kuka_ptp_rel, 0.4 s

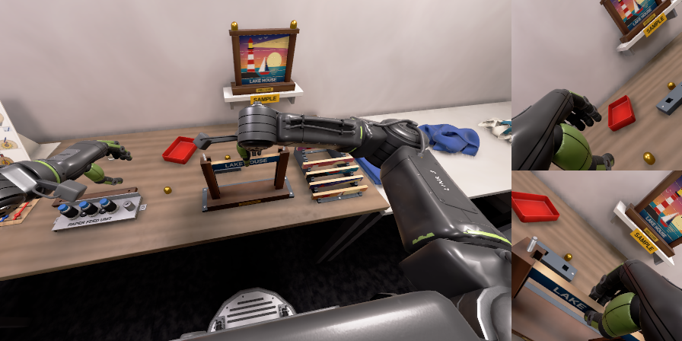R joints 85 26 -77 117 49 -99 79, 470 -38 195, 8 -4 -100, 100 5 8, 7, tips 15 34 125, 22 56 126, 4 56 126, -13 58 121, -27 52 109. L joints 87 89 -84 134 50 -42 50, 458 292 223, 41 -10 -91, -88 21 -42, 49, tips 14 -15 124, 20 -78 126, 4 -79 125, -12 -79 122, -28 -81 109. Torso joints 435. Base. Camera 100 -10 553, 66 -10 -74, -15 -99 0

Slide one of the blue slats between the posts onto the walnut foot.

R: PTP_REL {A1 -7.53, A2 0.77, A3 -7.95, A4 -0.14, A5 -11.08, A6 6.17, A7 3.86}
R: GRIP(0.0)
L: PTP_REL {A1 0.13, A2 0.03, A3 0.13, A4 -0.01, A5 0.34, A6 -0.11, A7 -0.21}
L: GRIP(48.7)
SET_torso({t1 -1.1})
